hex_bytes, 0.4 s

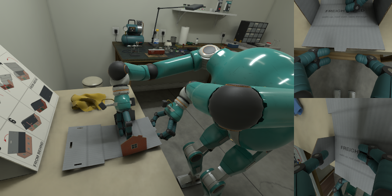R -40 404 372, 20 83 -53, -29 56 77, 66, tips 0 -42 142, 12 41 143, -12 42 143. L 76 447 439, -59 75 -31, -35 11 93, 53, tips 0 35 132, 12 -35 134, -12 -34 134. Base. Camera 1245, 5 54 84, 100 -9 0

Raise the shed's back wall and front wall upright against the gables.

7E884285E80080080079680080080080080080080080080099B7E17EC80080080095A800800800800800800800800800800800800
